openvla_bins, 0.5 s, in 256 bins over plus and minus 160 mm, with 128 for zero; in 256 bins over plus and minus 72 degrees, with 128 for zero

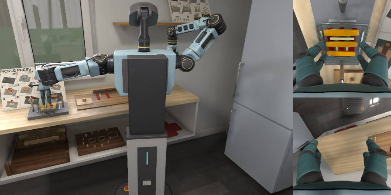R 175 -239 1470, -1 92 38, -100 3 -9, 112, tips 19 -66 131, 19 66 131, -19 66 131, -19 -66 131. L -678 16 1418, -1 93 38, -38 -36 85, 82, tips 19 49 131, 19 -49 131, -19 -49 131, -19 49 131. Base. Camera 656, 1 -92 -38

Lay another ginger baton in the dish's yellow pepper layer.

128 128 128 128 128 128 255 128 128 128 128 128 128 128 128 128 128 128 128 127 134 134 128 128 128 187 128 128 128 128 128 128 128 128 128 128 128 128 128 128 128
